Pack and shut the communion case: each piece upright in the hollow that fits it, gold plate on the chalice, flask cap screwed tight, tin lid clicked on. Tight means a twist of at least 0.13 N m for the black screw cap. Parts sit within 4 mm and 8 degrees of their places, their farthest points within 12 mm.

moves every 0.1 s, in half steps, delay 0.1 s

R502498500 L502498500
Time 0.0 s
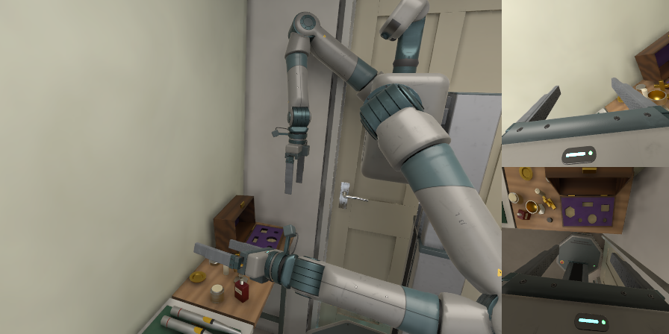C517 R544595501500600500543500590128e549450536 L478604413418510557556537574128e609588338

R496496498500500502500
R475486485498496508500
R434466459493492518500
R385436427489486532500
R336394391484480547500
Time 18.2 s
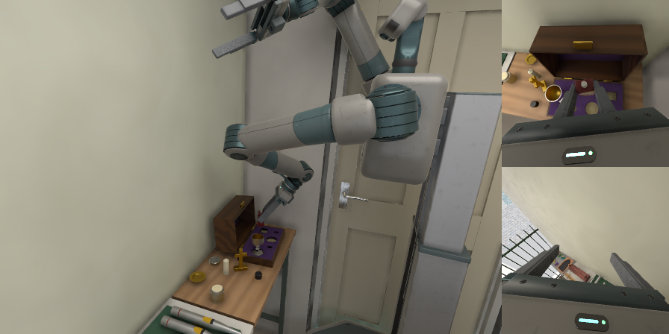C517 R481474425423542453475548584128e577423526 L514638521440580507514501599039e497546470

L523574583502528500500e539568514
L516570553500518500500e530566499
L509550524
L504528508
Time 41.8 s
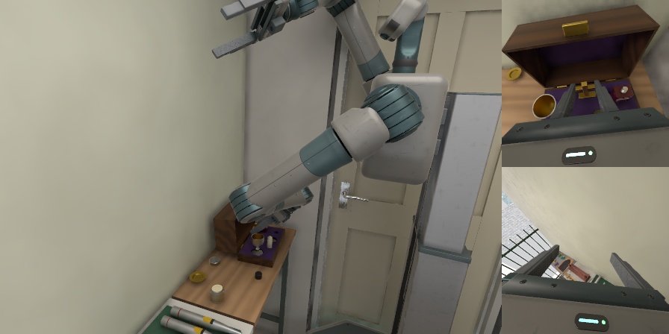C517 R481474425423542453475548584128e577423526 L507649515432571521529499596046e502583436

L502502500500500500509
hold
L502498500
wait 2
L512468497
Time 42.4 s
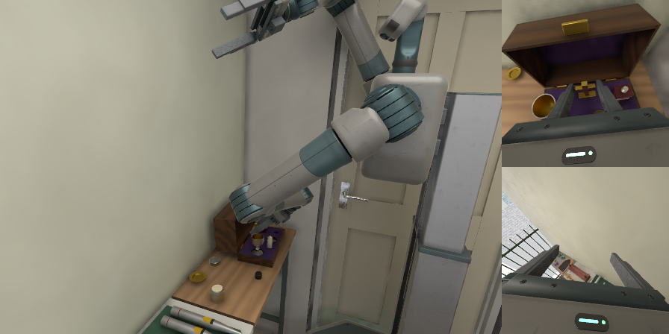C517 R481474425423542453475548584128e577423526 L507649515432571521529499596055e502583436

L524436493
L537400486
L543384476
L538396460
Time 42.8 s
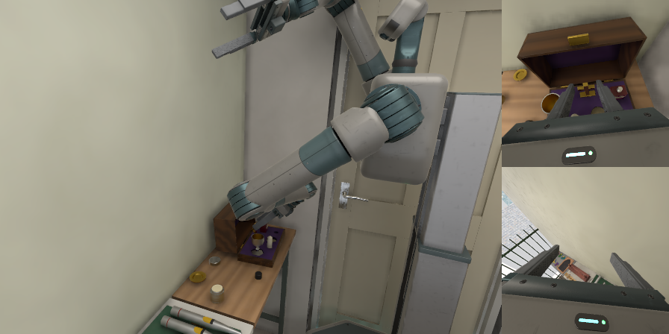C517 R481474425423542453475548584128e577423526 L511637513433571521529499596055e500580437

L530420445500502500500e468456501
L523440433500502500519e445410520
L504454416e432390509
L478462395498502502500e431400467
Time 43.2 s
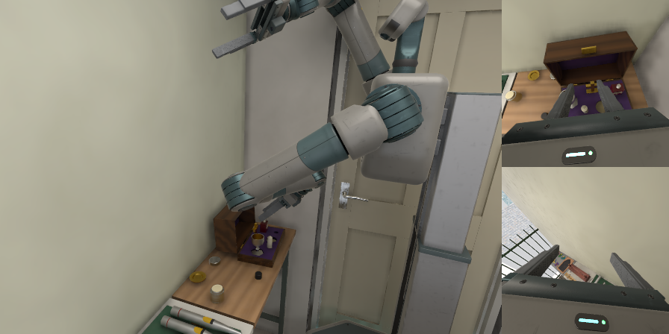C517 R481474425423542453474548584128e577423526 L515626504433571523531498595074e493570439

L449474382
L427482377496502500500
L411490380498502500500
L405496384498504500500
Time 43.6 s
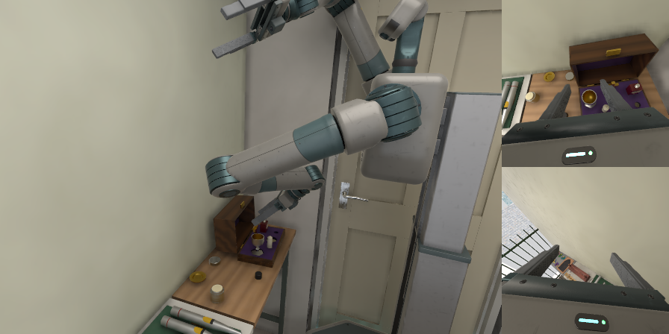C517 R481474425423542453474548584128e577423526 L505623486433571523532499595074e483558422

L398504392
L396514400498504500500
L394532411
L393552421e516470353
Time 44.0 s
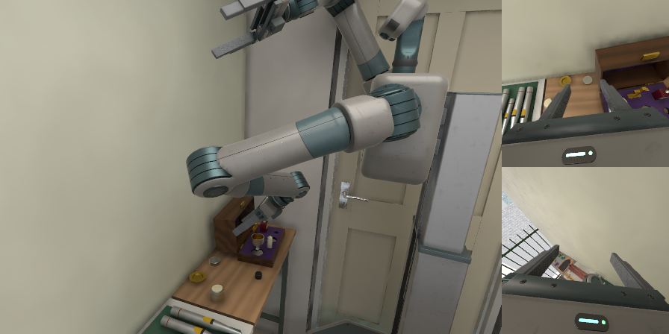C517 R481474424423542453474548584128e577423526 L489625469434571524534500594074e480547396

L395574435500502500500
L398590450
L402600462500504502500
L403606470e526536457
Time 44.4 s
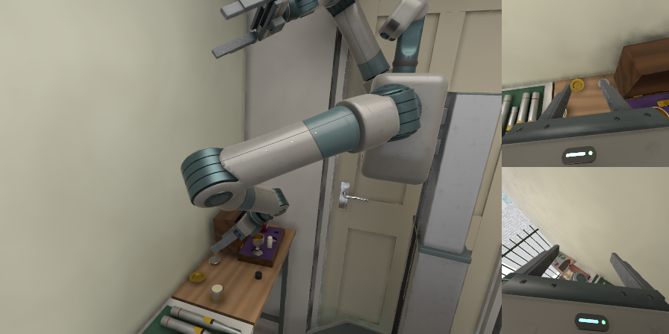C517 R481474424423542453475548584128e577423526 L472638460434571525535500594074e483546380

L417602478e525546473
L433594485e520546489
L456570494
hold
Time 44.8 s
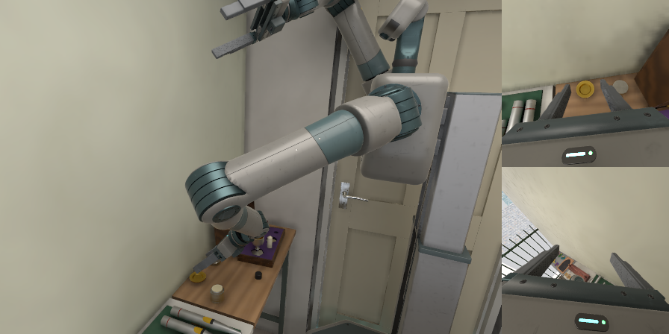C517 R481474424423542453475548584128e577423526 L460654457434571525536500593074e486553377

hold
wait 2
L502498500
hold
hold
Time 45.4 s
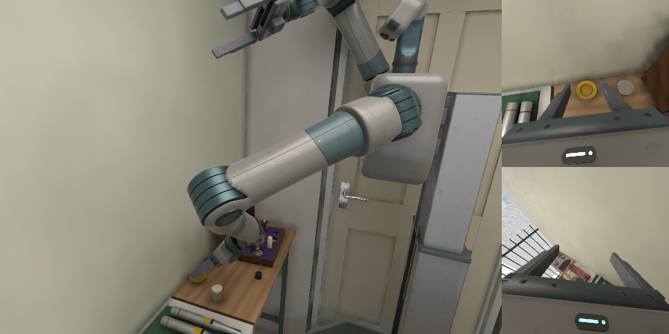C517 R481474424423542453475548584128e577423526 L459656457434571525536500593074e487554378

L496516502
L490534506
L486546507
L486546507
L490532506
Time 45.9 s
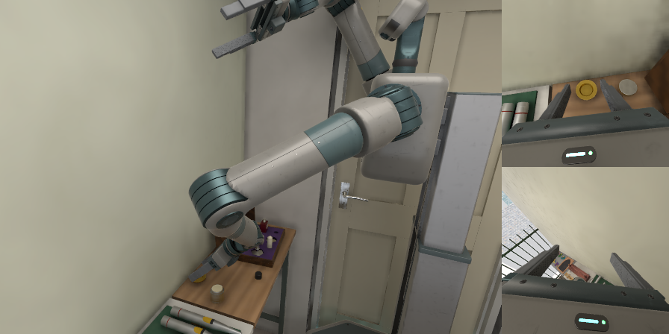C517 R481474424423542453475548584128e577423526 L457661458434571525536500593074e487557380

hold
hold
hold
hold
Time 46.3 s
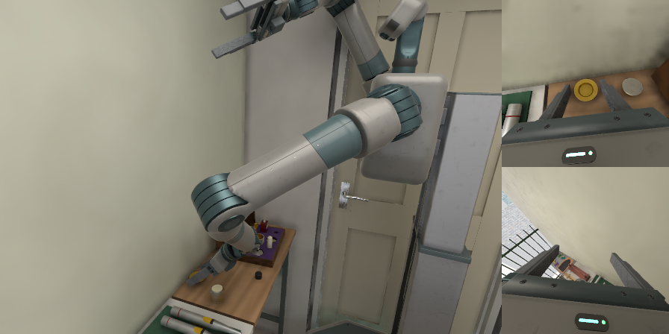C517 R481474424423542453475548584128e577423526 L456664459434571525536500593074e488559381

L502498500500500500460
L502498500500500500460
L502498500500500500460
L502498500500500500490
L502498500500500500490
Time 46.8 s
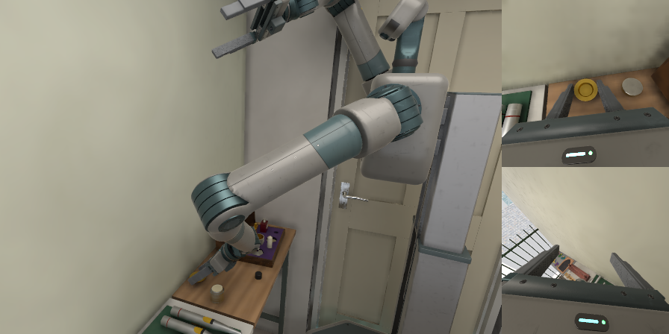C517 R481474424423542453475548584128e577423526 L456665459434571525536500593057e488559381

L502498500500500500490
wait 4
L508468502
L516436505500502500500
L534404511500506500500e485448479
L555390518500510500500e483442483
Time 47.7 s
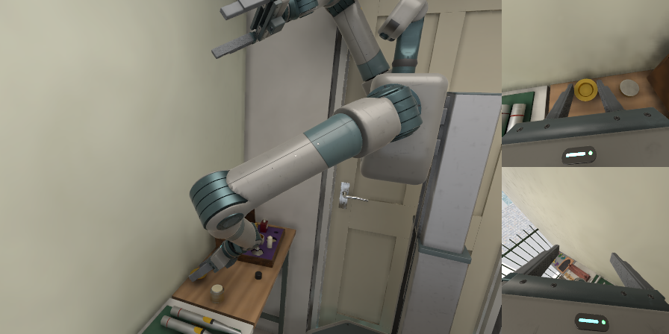C517 R481474424423542453475548584128e577423526 L457657459434571526537500593057e487555379

L577390527500512500500e485450487
L591396534500516500500
L604414546500520500500
L612434555500524502500
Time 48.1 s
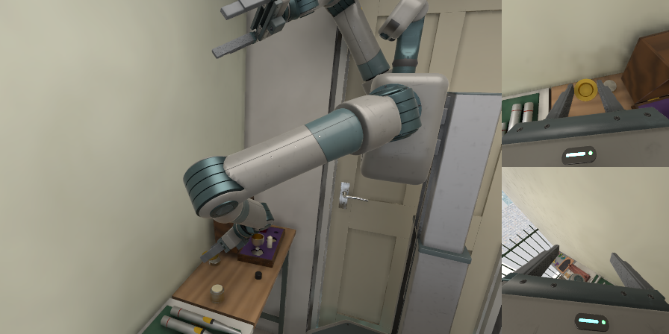C517 R481474424423542453474548584128e577423526 L470641464437571531544500590057e485548377

L619458567500528502500
L625476573500532500500e493528562
L625488579500532500500e493534576
L625492583500534500500e494536584
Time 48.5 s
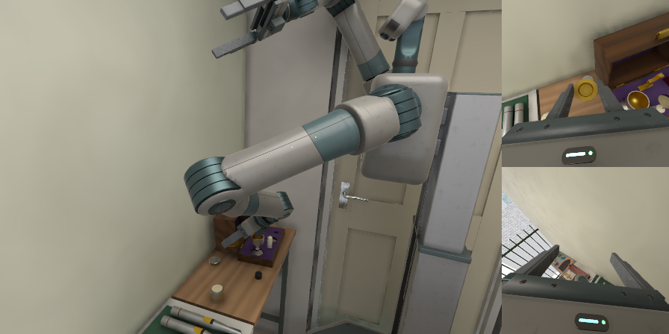C517 R481474424423542453475548584128e577423526 L489636475442571541558500582057e483552386

L616494589500534500500e496534590
L604494590500534500500e498528590
L579508579500528500500e501524574
L554520560500522500500e504520554
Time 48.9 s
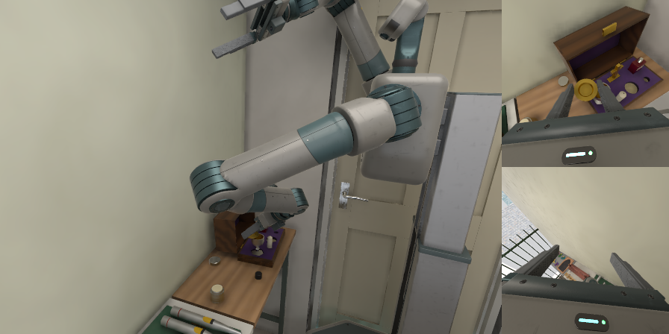C517 R481474425423542453475548584128e577423526 L506636488450571550571500570057e483557400

L529522535e505514530
hold
L506504506
hold
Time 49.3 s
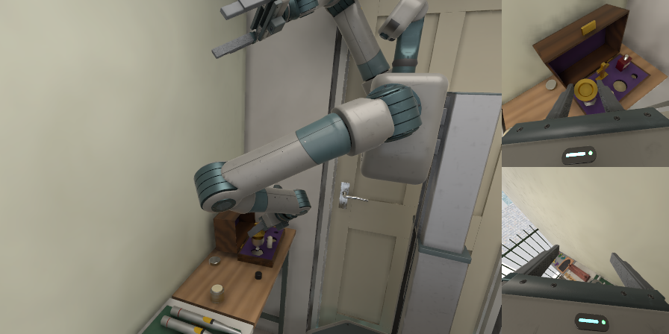C517 R481474424423542453475548584128e577423526 L509639493453571553575500566057e484559404

hold
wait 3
L504502500
L504508502
L504512502502500500500
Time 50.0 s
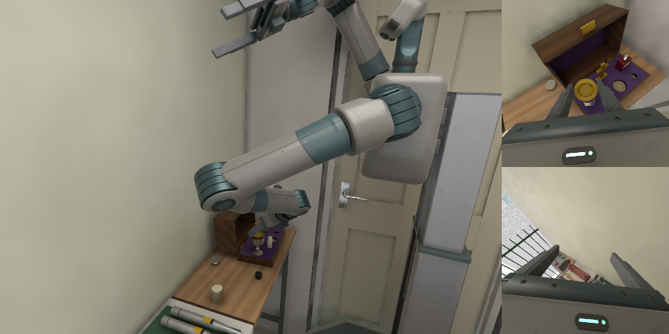C517 R481474424423542453475548584128e577423526 L509639493453571553575500566057e484559404

L502514502
L502514500
L502514500
hold
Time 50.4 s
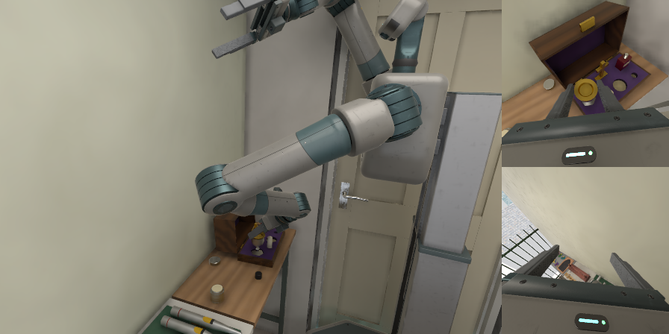C517 R481474424423542453475548584128e577423526 L509642493453570554575499566057e485561404

L502504500
hold
hold
L502502500500500500510
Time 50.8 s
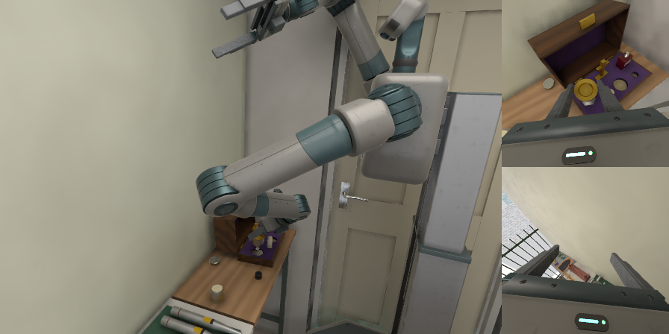C517 R481474424423542453475548584128e577423526 L509642493453570554575500566057e485561404

hold
hold
hold
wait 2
L500464494500502500500
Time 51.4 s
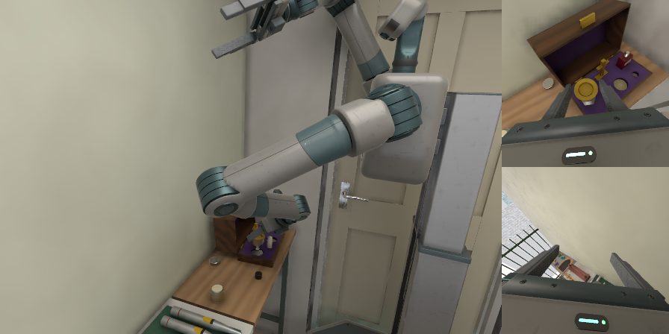C517 R481474424423542453475548584128e577423526 L509643493453570554575500566067e485561404

L495430488500504500500
L479394483500508500500
L461378482498512500488e462382448
L439374479498516500500
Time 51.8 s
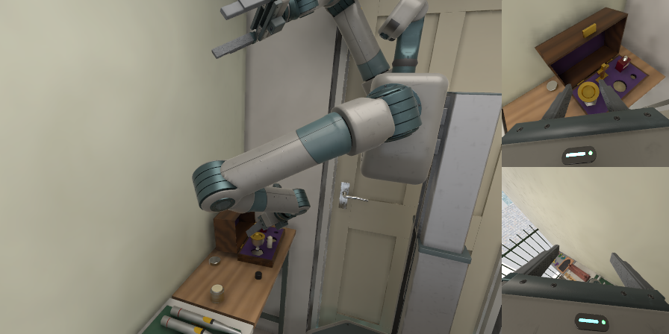C517 R481474425423542453475548584128e577423526 L507632491455570555577500564064e481551398

L421382477500520500500e483360391
L399406472500526500500e502366364
L385434467500530500500e518380363
L371462465500534500500e530404369
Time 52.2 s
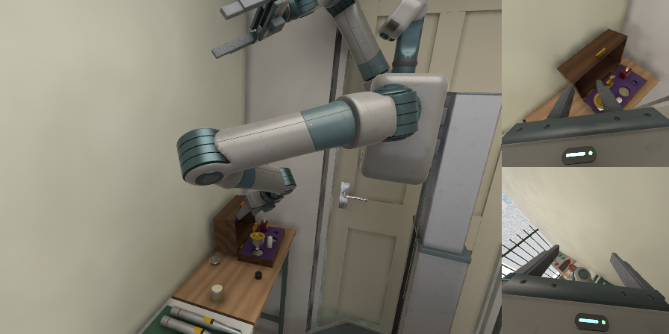C517 R481474425423542453474548584128e577423526 L494615487461571559584500555055e479529380

L371492463500532500500e530432397
L391536469502528500500e523478439
L419580477502520500500e513524475
L455616486e508570500
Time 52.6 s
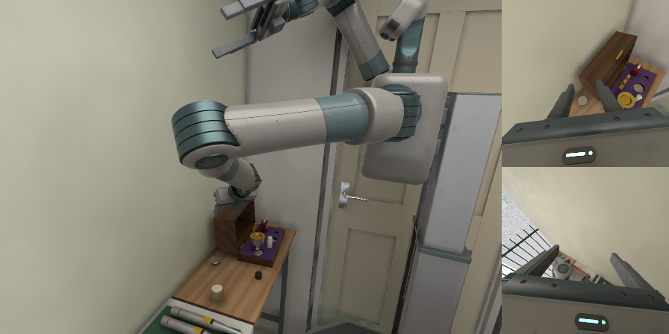C517 R481474424423542453475548584128e577423526 L474616482472571565592500540055e483523368

L480638493500506500500e509602514
L496648498e515620519
L502648500
L502634504
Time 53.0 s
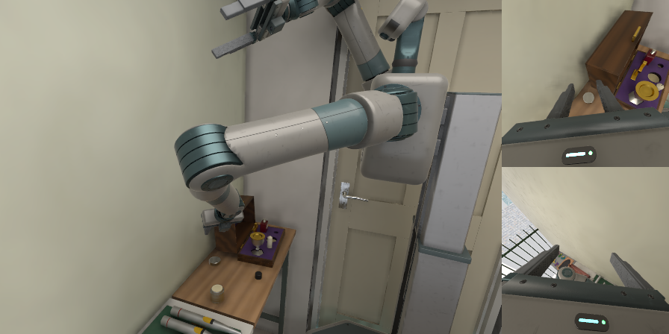C517 R481474425423542453475548584128e577423526 L470637481475571566593499536055e485539370

L502612506
L502574506
hold
hold
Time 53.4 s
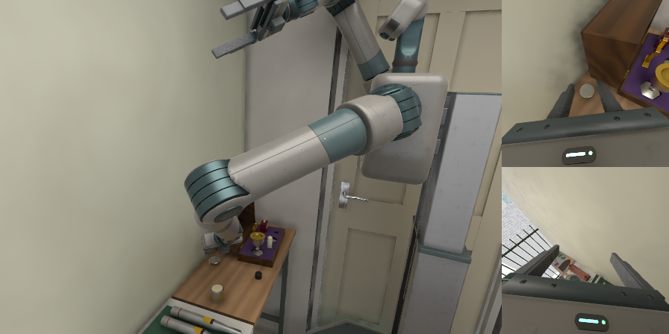C517 R481474424423542453475548584128e577423526 L470654481475571566593500536055e488551373

hold
hold
L502498502
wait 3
L500516508
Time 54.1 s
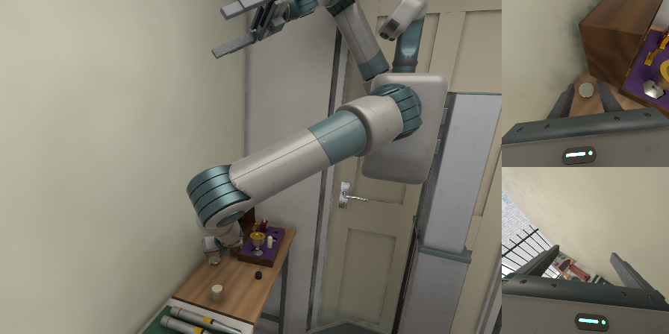C517 R481474424423542453475548584128e577423526 L470655481474571566593500536055e488552373

L497534514
L495546518
L495546518
L497532512
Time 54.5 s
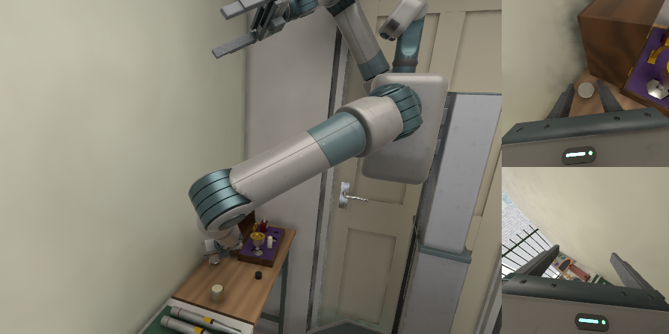C517 R481474424423542453475548584128e577423526 L469660483475571566593500536055e489557376

hold
hold
hold
hold
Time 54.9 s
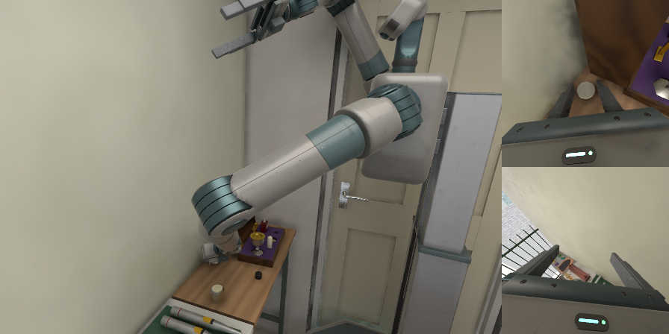C517 R481474424423542453475548584128e577423526 L469664484474571566593500536055e489559377

L502498500500500502460
L502498500500500500460
L502498500500500500460
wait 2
L502498500500500500490
